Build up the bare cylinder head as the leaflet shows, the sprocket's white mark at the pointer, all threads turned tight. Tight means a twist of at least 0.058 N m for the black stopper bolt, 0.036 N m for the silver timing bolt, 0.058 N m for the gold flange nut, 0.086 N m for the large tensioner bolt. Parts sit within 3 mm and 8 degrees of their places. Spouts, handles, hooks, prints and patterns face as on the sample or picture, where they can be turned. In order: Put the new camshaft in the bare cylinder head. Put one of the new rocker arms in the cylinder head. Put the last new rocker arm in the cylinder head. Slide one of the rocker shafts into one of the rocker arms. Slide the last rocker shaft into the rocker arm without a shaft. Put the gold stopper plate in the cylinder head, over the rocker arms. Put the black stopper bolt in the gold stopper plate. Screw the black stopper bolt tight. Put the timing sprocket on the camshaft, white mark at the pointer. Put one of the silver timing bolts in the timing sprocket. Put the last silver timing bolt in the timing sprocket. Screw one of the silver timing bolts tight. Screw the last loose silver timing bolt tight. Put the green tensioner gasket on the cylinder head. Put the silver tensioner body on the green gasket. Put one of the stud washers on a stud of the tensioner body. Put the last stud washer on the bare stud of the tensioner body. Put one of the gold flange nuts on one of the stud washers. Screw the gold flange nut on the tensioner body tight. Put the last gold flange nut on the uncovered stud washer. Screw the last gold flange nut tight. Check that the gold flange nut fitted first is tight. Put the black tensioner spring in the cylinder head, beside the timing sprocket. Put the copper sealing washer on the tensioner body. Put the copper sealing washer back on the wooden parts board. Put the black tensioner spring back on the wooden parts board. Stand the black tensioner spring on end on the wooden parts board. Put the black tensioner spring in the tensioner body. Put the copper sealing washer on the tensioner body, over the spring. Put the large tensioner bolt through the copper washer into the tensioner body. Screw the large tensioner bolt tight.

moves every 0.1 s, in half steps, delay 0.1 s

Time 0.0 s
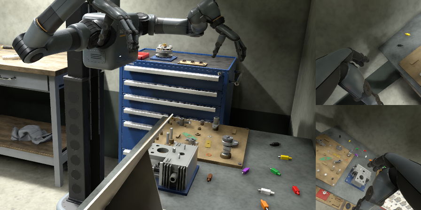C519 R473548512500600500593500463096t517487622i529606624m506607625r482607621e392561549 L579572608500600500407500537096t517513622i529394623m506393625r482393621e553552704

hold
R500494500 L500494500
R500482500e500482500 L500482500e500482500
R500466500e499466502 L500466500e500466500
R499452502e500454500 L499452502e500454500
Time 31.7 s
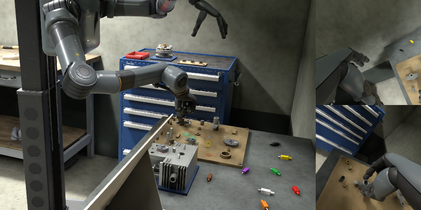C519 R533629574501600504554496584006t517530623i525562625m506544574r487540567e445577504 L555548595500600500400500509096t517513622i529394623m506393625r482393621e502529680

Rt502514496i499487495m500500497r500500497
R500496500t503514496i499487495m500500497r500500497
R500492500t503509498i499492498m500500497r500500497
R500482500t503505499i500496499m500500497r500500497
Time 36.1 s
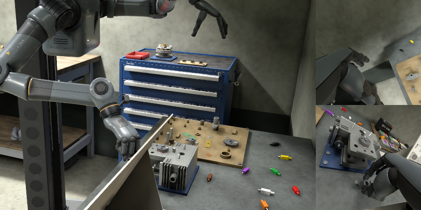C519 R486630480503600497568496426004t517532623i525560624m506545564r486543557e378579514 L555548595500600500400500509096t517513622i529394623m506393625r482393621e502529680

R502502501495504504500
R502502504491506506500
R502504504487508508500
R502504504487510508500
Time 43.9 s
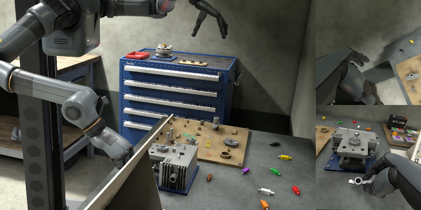C519 R484631474519591537580508441000t515539623i524556624m506545564r487542557e374567506 L555548595500600500400500509096t517513622i529394623m506393625r482393621e502529680

R506468499504530491500
R512468496506538487500
R517476493508540486500
R519492494506534487500
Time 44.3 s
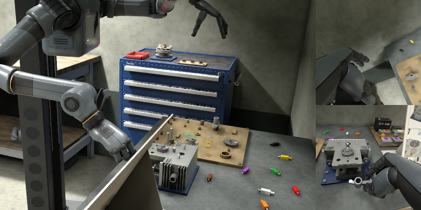C519 R486625474533588535565505424000t515539623i524556624m506545564r487542557e372572513 L555548595500600500400500509096t517513622i529394623m506393625r482393621e502529680

R516506494503526492500
R510512497501514496500
R503510500t505512496r500501500
hold
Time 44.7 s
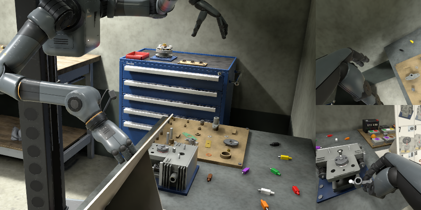C519 R489626473543585530552504415000t515539623i524556624m506545564r486542557e375581520 L555548595500600500400500509096t517513622i529394623m506393625r482393621e502529680

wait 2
R500500500
hold
R504502498498498499500
R510502497497496498500
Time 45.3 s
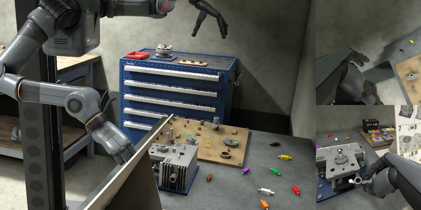C519 R489626473543585530553504415000t516539623i524556624m506545564r486543556e375582521 L555548595500600500400500509096t517513622i529394623m506393625r482393621e502529680

R513504495
R513506495
R510510497
R506510499
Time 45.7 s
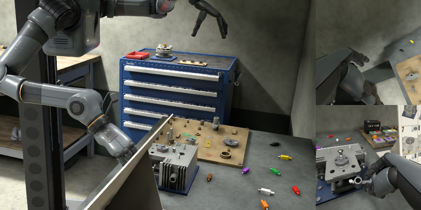C519 R491627471543585530554502416000t516539623i524556624m506545564r486543556e377582520 L555548595500600500400500509096t517513622i529394623m506393625r482393621e502529680

R502506501
R500502500500500503500
R503500500501500508500
R506498499505500513500
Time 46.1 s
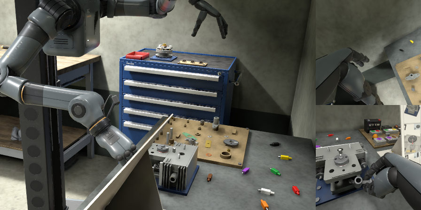C519 R492629471543585530554503416000t516539623i524556624m506545564r486543556e378583519 L555548595500600500400500509096t517513622i529394623m506393625r482393621e502529680

R507498497506500516500
R508496496504500515500
R510496497504500512500
R508496499503500507500
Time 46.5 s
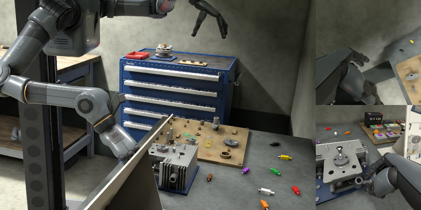C519 R493628471534588533553511416000t516539623i524556624m506545564r486543556e381581514 L555548595500600500400500509096t517513622i529394623m506393625r482393621e502529680

R506498499500500503500
hold
R503498500t507513496
hold
hold
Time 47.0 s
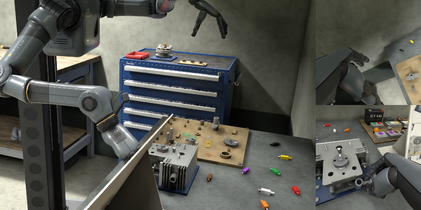C519 R493628471530589534553514416000t515538623i524555624m506545564r486543556e383581512 L555548595500600500400500509096t517513622i529394623m506393625r482393621e502529680

R504498501499500502500
hold
R503498502498500503500
R503496502497502505500
R503496502495502507500
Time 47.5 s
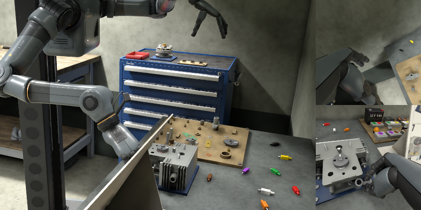C519 R493628471529590533553514416000t515538623i524555624m506545564r486543556e383581512 L555548595500600500400500509096t517513622i529394623m506393625r482393621e502529680

R503496502494500505500
R503496502494500505500
R503496502497500505500e503494492
R502496501498500503500e501494491
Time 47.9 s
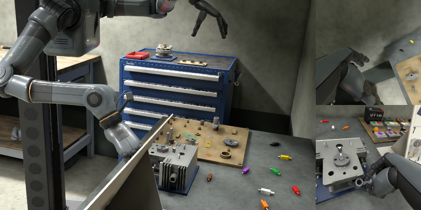C519 R493628471525592530552513415000t515538623i524555624m506545564r486543556e384581511 L555548595500600500400500509096t517513622i529394623m506393625r482393621e502529680

R499500502498500503500
hold
hold
hold
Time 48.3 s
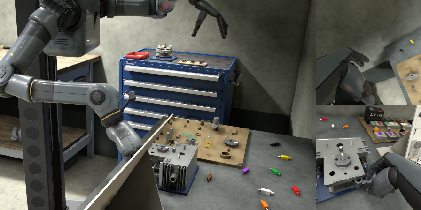C519 R494628471523593528551513415000t517538623i524555624m506545564r486543556e385580510 L555548596500600500400500509096t517513622i529394623m506393625r482393621e502529680

hold
R503500500500500497500
R504498498498500496500
R505498496497498493500
R507500497497496490500
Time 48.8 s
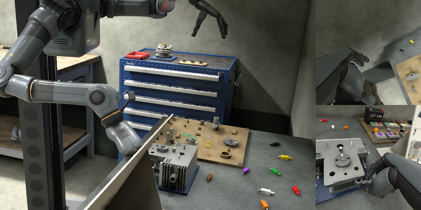C519 R494628471524593528551512415000t517538623i524555624m506545564r486543556e385580511 L555548595500600500400500509096t517513622i529394623m506393625r482393621e502529680

R508500499495494489500
R508500499495494489500
R507500497497496490500
R505500496
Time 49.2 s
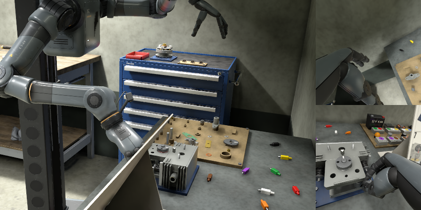C519 R496628470530592526555506417000t517538623i524556624m506545564r486543556e384581512 L555548595500600500400500509096t517513622i529394623m506393625r482393621e502529680

R504500498500500497500
hold
hold
hold
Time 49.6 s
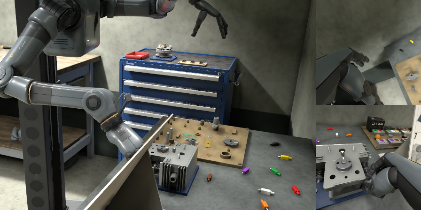C519 R497628470532591526556504417000t517538623i524556624m506545564r486543556e384582512 L555548595500600500400500509096t517513622i529394623m506393625r482393621e502529680

R502498501498498496500
R503498500496494492500
R506500499495490487500
R507500497493488483500
R510500497490484483500
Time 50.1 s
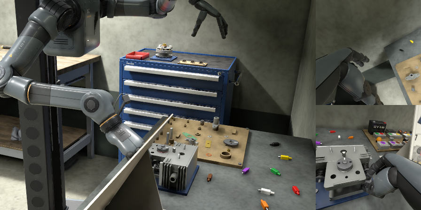C519 R498628470536590525560499420000t517538623i524556624m506545564r486543556e383582513 L555548595500600500400500509096t517513622i529394623m506393625r482393621e502529680

R511500498490482486500
R510498497494484491500
R507498497496490495500
R506500499497494498500
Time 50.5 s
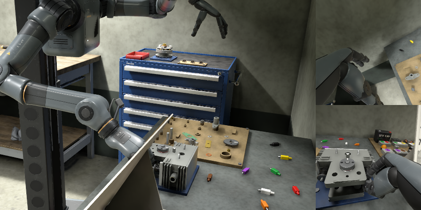C519 R499628469541588524568488428000t517538623i524556624m506545564r486543556e381579511 L555548595500600500400500509096t517513622i529394623m506393625r482393621e502529680

hold
hold
Rt503514495i499489496
hold
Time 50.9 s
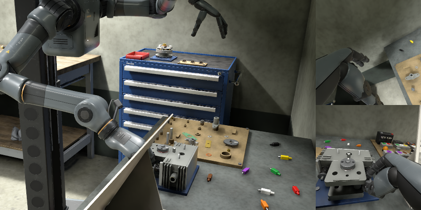C519 R499628469541588524570486430000t517538623i524556624m506545564r486543556e381578510 L555548595500600500400500509096t517513622i529394623m506393625r482393621e502529680

R504498501
R504498501500502497500
R504498501499502494500
R502498501499502494500
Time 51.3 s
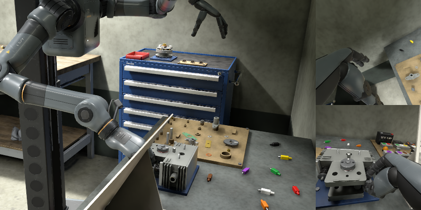C519 R500628469542588524570486430000t516538623i524556625m506545564r486543556e381578510 L555548595500600500400500509096t517513622i529394623m506393625r482393621e502529680

R502498501499504494500
R502498501499504494500
R502498501499502494500
hold
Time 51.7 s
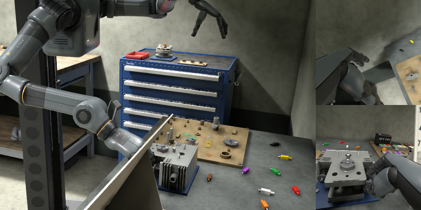C519 R500628469546586523568483428000t516539623i524557625m506545564r486543556e380580513 L555548595500600500400500509096t517513622i529394623m506393625r482393621e502529680

R503498502
R503498502498502499500
Rt505512496i499487495
hold
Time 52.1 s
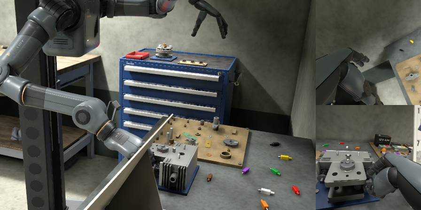C519 R500628469547586522567482428000t516539623i524557625m506545564r486543556e380581514 L555548595500600500400500509096t517513622i529394623m506393625r482393621e502529680

hold
hold
R503498502500502500500
R503498502500506500500
R503498502501508498500
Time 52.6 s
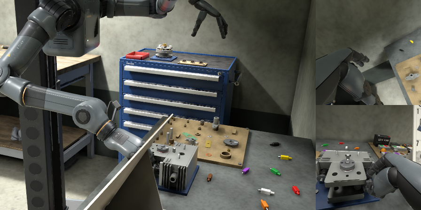C519 R500628469547586521566481428000t516539623i524557625m506545564r486543556e380581515 L555548595500600500400500509096t517513622i529394623m506393625r482393621e502529680

R503498502501510498500
R503498502500510500500
hold
R504498501500504500500
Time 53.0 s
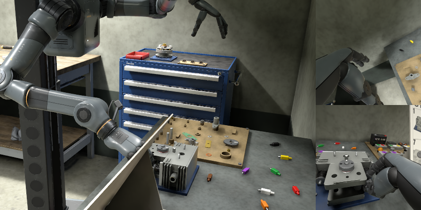C519 R500628469548586518562482423000t516539623i524557625m506545564r486543556e381585519 L555548595500600500400500509096t517513622i529394623m506393625r482393621e502529680

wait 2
Rt505510496i499489495
Rt505508497i499492496
R506498502t505506498i499494497
Rt505505499i500495498
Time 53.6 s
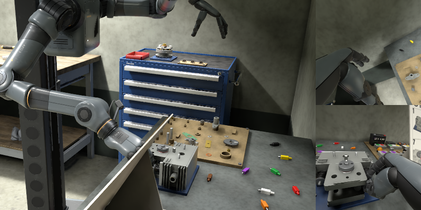C519 R500628469548586518561482423000t516538623i524556624m506545564r486543556e382586520 L555548595500600500400500509096t517513622i529394623m506393625r482393621e502529680

Rt504505499i499496499r500499501
Rt503504499i499496499m500500502
Rt503503499i500497499r500499502
Rm500499503r500499502
Rt503503500r500499502
Rm500499502r500500502
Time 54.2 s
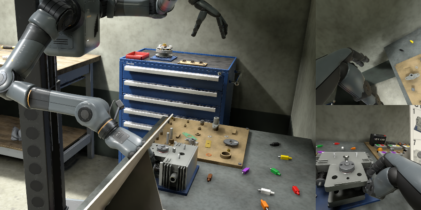C519 R500628469549586518561481423000t516537623i524557625m506544567r487541559e382586520 L555548595500600500400500509096t517513622i529394623m506393625r482393621e502529680

Rm500500502r500500502
Ri500498499
Rt502502499
Rt501501500i500499500m500500499
Rt500499500i500501500r500500499
Rt500499500
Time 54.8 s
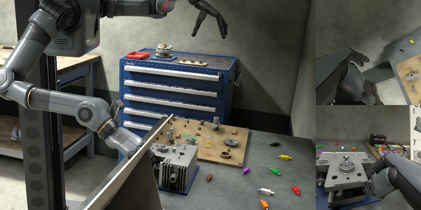C519 R500628469549585518561481423000t516536624i524558625m506544568r487541561e382586520 L555548595500600500400500509096t517513622i529394623m506393625r482393621e502529680

R502500501t500499500i500502500
Ri500501500
hold
R501496498t501500500i500501500
R500490497
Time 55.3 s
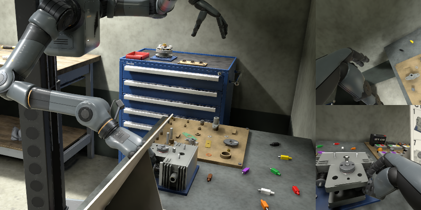C519 R500627469549585518561481423001t516534624i525559624m506544568r487541560e382586520 L555548595500600500400500509096t517513622i529394623m506393625r482393621e502529680

R496480495
R491470491
R489458488t502501499i500499500
R489452488
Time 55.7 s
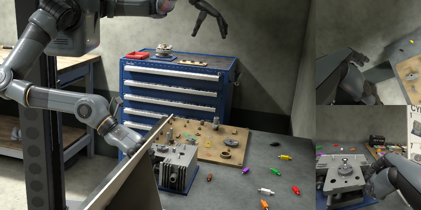C519 R499624468549586518561481423002t515533624i525559624m506544568r487541560e381585519 L555548595500600500400500509096t517513622i529394623m506393625r482393621e502529680

R488458489t502500500
R491468491t500499500i500501500m500500504r500499503
R495484494m500500505r500499505
Rm500500505r500499505
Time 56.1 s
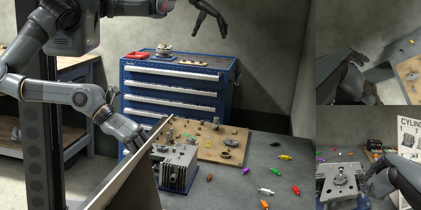C519 R497615465549585518561481423001t517534623i525559624m506544569r487541561e378581516 L555548596500600500400500509096t517513622i529394623m506393625r482393621e502529680

R500500500m500500503
Rm500500502r500500502
R502498501
R502494504499498502500m500500501
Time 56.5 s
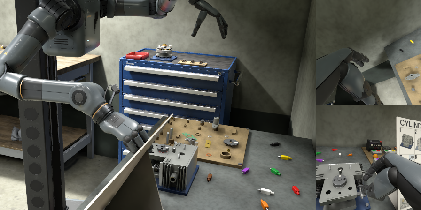C519 R497615465549586518561481423002t517533623i525560624m506544574r487540566e378580515 L555548595500600500400500509096t517513622i529394623m506393625r482393621e502529680

R506486509498496503500t500498500i500502500
R518480527494490508500
R531476546488482514500e513480468
R543482564485476518500
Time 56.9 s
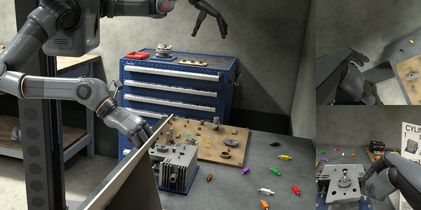C519 R500611469544588517566482427004t517532623i525561624m506544575r487540566e379579514 L555548595500600500400500509096t517513622i529394623m506393625r482393621e502529680

R552490576482472519500
R556496581480470518500
R554500582480470518500
R555502585478470517500
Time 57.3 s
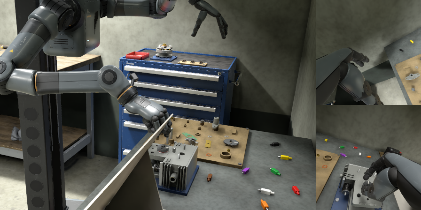C519 R510610485528595512581483445005t517531623i525562624m506544575r487540566e386576506 L555548595500600500400500509096t517513622i529394623m506393625r482393621e502529680

R553504584477470515500
R553508584475470514500
R552510583475470512500
R552514583476470510500
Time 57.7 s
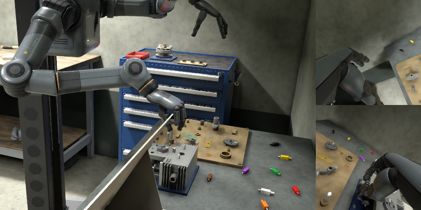C519 R522611502516599499593485467005t517531623i525562624m506544575r487540566e400576499 L555548595500600500400500509096t517513622i529394623m506393625r482393621e502529680

R550518582474470509500
R549528579473470508500
R544538573474472506500
R535548561478474504500
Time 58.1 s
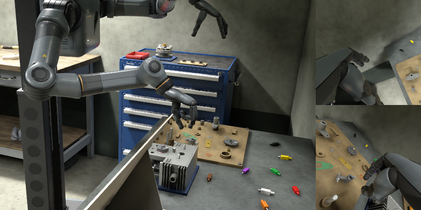C519 R532616519511598482599487491005t517531623i525562624m506544575r487540566e416578498 L555548595500600500400500509096t517513622i529394623m506393625r482393621e502529680

R525550545482478502500e534512514
R513542526488486499500e517508510
R505526511494492498500
R500512503
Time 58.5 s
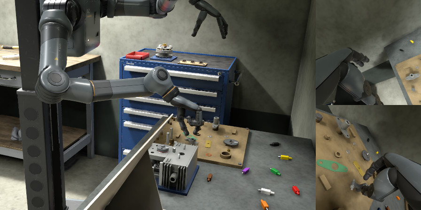C519 R537626527512595472599489506005t517531623i525562624m506544575r487540566e425581501 L555548595500600500400500509096t517513622i529394623m506393625r482393621e502528680

hold
hold
hold
R500504500
R500512500500502500500
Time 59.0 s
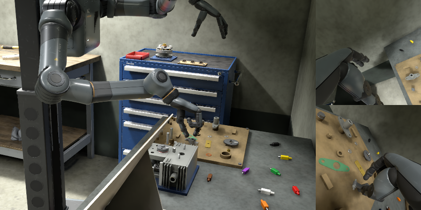C519 R537626527513595472599488507005t517531623i525562624m506544575r487540566e425581502 L555548595500600500400500509096t517513622i529394623m506393625r482393621e502529680

R497522500
R499528502
R500524500
R500514500
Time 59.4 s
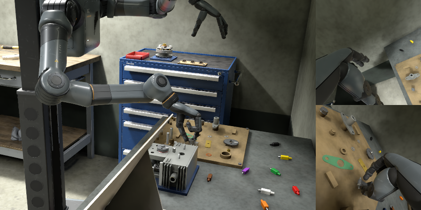C519 R537631527513595471599489506005t517531623i525562624m506544575r487540566e424583503 L555548595500600500400500509096t517513622i529394623m506393625r482393621e502529680

R500506500
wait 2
Rt500501500i500499500
Rt500504500i500497500
Ri500497500
